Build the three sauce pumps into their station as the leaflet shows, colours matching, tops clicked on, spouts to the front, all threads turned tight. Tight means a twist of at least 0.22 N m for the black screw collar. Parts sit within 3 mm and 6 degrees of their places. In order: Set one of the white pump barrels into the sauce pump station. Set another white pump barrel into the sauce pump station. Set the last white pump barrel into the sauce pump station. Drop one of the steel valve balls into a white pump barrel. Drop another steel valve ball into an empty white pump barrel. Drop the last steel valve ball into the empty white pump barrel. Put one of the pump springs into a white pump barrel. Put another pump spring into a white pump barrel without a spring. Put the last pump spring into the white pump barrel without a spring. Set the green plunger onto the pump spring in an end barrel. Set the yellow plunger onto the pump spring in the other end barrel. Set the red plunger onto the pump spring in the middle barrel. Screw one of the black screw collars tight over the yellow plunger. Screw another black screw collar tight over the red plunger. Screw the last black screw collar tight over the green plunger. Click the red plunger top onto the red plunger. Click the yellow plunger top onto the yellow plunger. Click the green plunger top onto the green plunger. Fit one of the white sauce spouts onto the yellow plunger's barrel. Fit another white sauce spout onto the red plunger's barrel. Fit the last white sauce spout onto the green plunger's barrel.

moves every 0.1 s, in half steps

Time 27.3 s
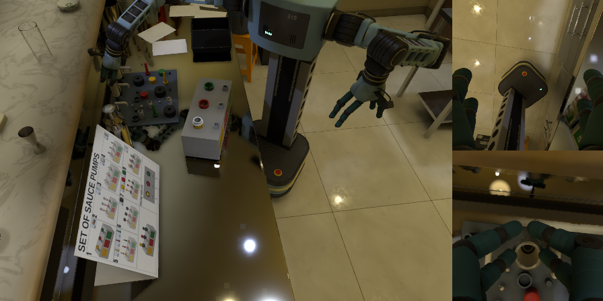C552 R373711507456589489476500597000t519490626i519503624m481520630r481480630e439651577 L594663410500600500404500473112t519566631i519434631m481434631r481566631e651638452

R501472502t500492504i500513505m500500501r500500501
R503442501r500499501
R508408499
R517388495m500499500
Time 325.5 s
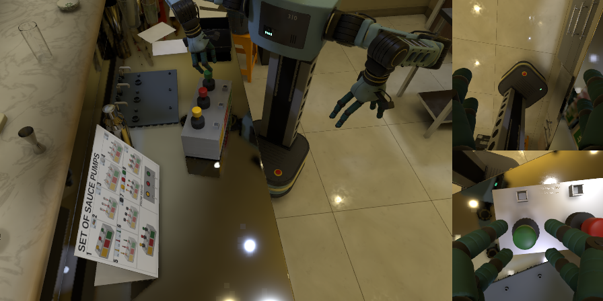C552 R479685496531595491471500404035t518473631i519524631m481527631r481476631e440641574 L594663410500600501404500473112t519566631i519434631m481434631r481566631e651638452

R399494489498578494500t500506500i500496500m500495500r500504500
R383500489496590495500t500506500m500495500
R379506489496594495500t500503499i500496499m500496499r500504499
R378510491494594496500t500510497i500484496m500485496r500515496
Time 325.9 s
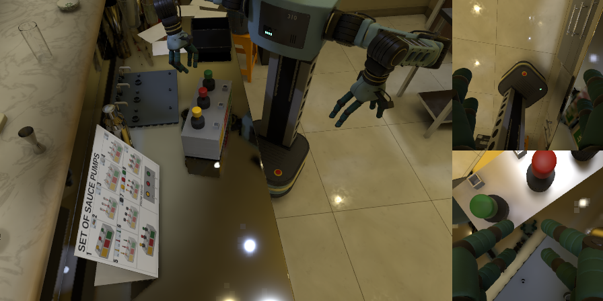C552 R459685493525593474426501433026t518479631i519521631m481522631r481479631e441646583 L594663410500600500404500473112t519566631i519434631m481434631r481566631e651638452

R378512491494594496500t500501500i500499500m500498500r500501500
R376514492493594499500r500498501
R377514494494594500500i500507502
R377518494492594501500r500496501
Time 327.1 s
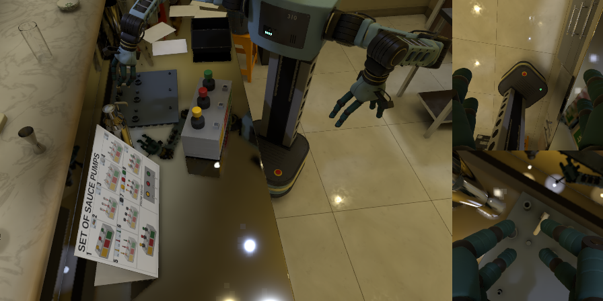C552 R392700491462588473444501583025t518479631i519521631m481521631r481479631e440648580 L594663410500600500404500473112t519566631i519434631m481434631r481566631e651638452

R395570502497586510500
R412584501497574510500
R431592500499558507500
R457586500499538507500
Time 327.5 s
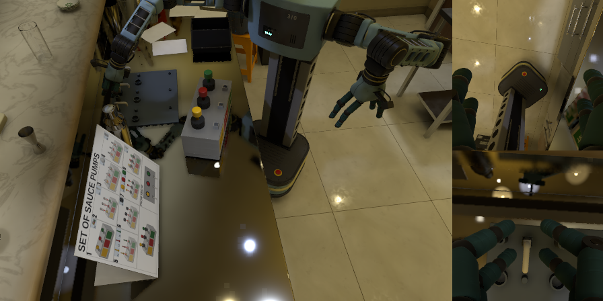C552 R377715491451587491483500599025t518479631i519521631m481521631r481479631e438649564 L594663410500600500404500473112t519566631i519434631m481434631r481566631e651638452

R481570501
R496542502
R503520501
hold
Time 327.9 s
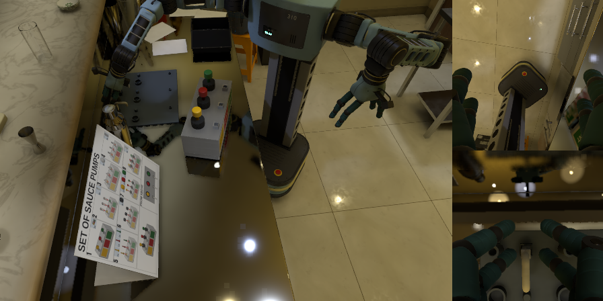C552 R375722491449586494488500599025t518479631i519521631m481521631r481479631e438652560 L594663410500600500404500473112t519566631i519434631m481434631r481566631e651638452

R503500501500500500500
hold
R503502501
R504514498
R507530497500498500500e500506485
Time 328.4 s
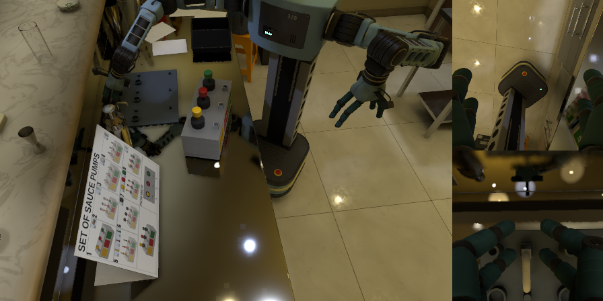C552 R375723491449586494488500599025t518479631i519521631m481521631r481479631e438652559 L594663410500600500404500473112t519566631i519434631m481434631r481566631e651638452

R507542497e501508482
R506548500
R503542501
R501532502
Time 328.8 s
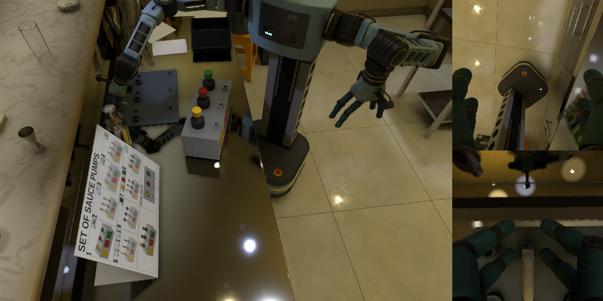C552 R376731491449586494487500599025t518479631i519521631m481521631r481479631e439654557 L594663410500600500404500473112t519566631i519434631m481434631r481566631e651638452

hold
R503506501
hold
hold
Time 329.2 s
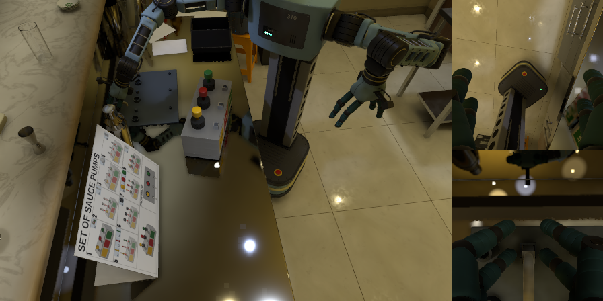C552 R376733490449586493487500599025t518479631i519521631m481521631r481479631e439655556 L594663410500600500404500473112t519566631i519434631m481434631r481566631e651638452

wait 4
Rt500506500i500495500m500495500r500505500
hold
Ri500495500r500505500
Rt500504500i500495500m500495500r500505500
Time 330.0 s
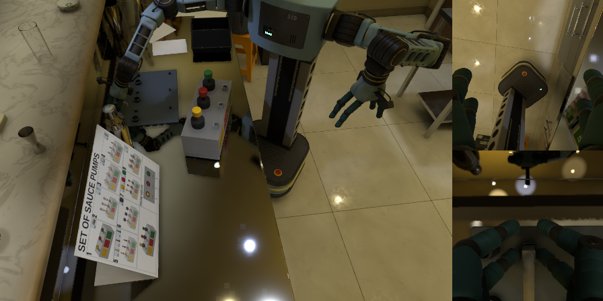C552 R376733490449586493487500599016t518485631i519517631m481517631r481483631e439655556 L594663410500600500404500473112t519566631i519434631m481434631r481566631e651638452

Rt500501500i500499500m500499500r500501500
Rt500505498i500494498m500494498r500506498
Rt500508497i500489496m500489496r500511496
Ri500489496m500489496r500512496
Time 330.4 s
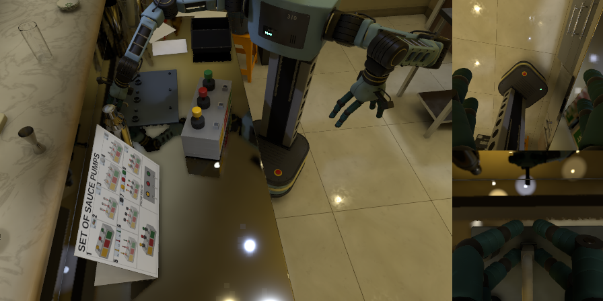C552 R376733490449586493487500599005t518490630i519511630m481513630r481487631e439655556 L594663410500600500404500473112t519566631i519434631m481434631r481566631e651638452

Ri500492497m500490496
Rr500510496
R503486501t500495502i500506503m500499501r500501500
R503468501r500501501
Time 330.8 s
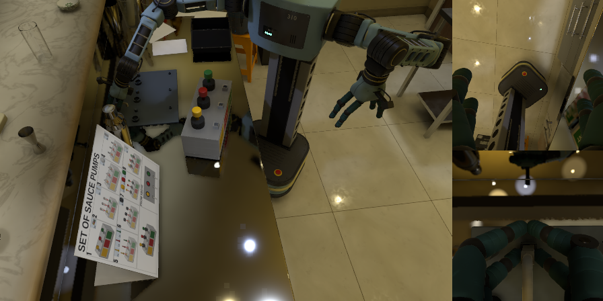C552 R376733490449586493487500599000t518492629i519507629m481513631r481487631e439655556 L594663410500600500404500473112t519566631i519434631m481434631r481566631e651638452

R503452503m500498501
R503448503
R502458504m500496499
R503476501m500496499r500503499
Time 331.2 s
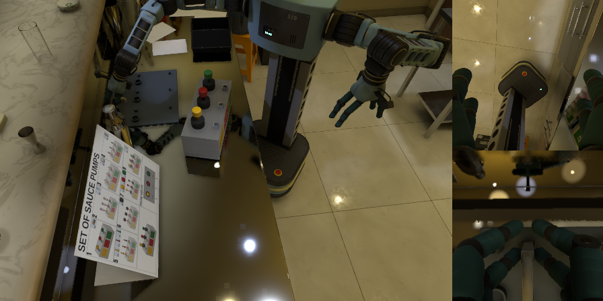C552 R377725490449586493487500599007t518488631i519512631m481514632r481486632e438652559 L594663410500600500404500473112t519566631i519434631m481434631r481566631e651638452

hold
Rm500496499r500504498
hold
R501498502m500496498r500504498
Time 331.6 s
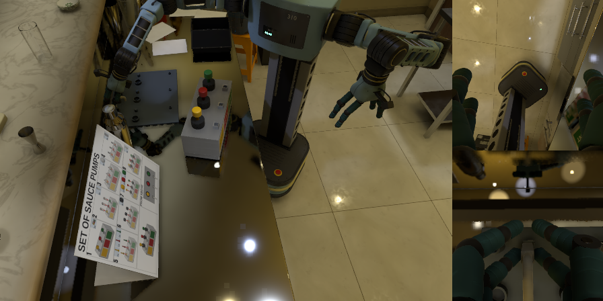C552 R377724490449586493487500599008t518488631i519512631m481513632r481486632e438652559 L594663410500600501404500473112t519566631i519434631m481434631r481566631e651638452

Rm500495498r500504498
R501496502r500505498
R503476501m500495498
R504448500
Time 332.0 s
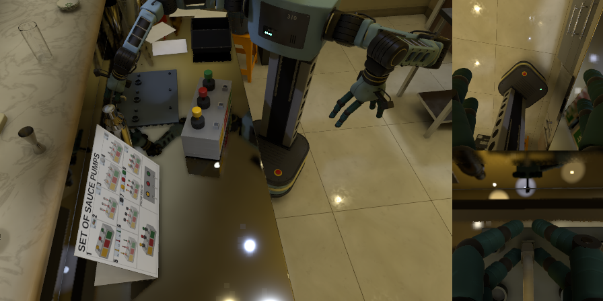C552 R376723490449586493487500599008t518488631i519512631m481513632r481486631e438652559 L594663410500600500404500473112t519566631i519434631m481434631r481566631e651638452

R512416497
R521394494m500495498r500506498
R532382489502502499500m500494498
R544380486501504497500e504456498
